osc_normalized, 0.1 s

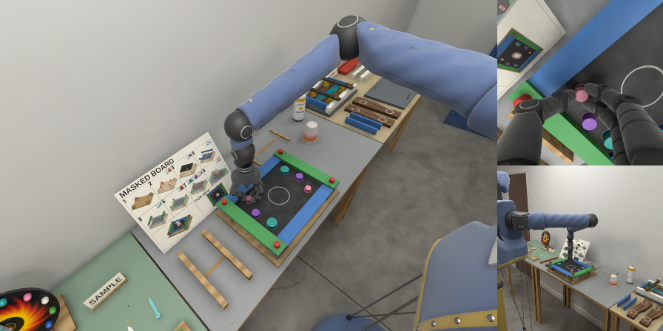R 720 -170 977, 0 0 -100, -80 -60 -1, 12, tips 0 -19 176, 15 16 178, -15 16 178. Base. Camera 375 257 1773, 41 -53 -74, -83 -55 -7

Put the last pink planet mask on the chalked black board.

[-0.003, 0.001, -0.004, 0.000, 0.006, -0.001, 1.00, 0.000, 0.000, 0.000, 0.000, 0.000, 0.000, 0.000, 0.000, 0.000, 0.000, 0.000, 0.000]
